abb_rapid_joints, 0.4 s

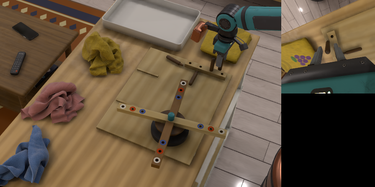R joints 29 3 112 0 66 -2, 579 -285 79, -1 0 -100, 45 89 0, 38. Camera 788 1028 1348, 6 -65 -76, -99 -11 2
MoveAbsJ [28.9,2.6,111.9,0.1,65.6,-2.2], vmax, fine, tool0;
g_MoveTo 38.3;

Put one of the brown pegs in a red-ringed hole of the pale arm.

MoveAbsJ [28.9,2.8,112.4,0.1,65.0,-2.3], vmax, fine, tool0;
g_MoveTo 0.3;
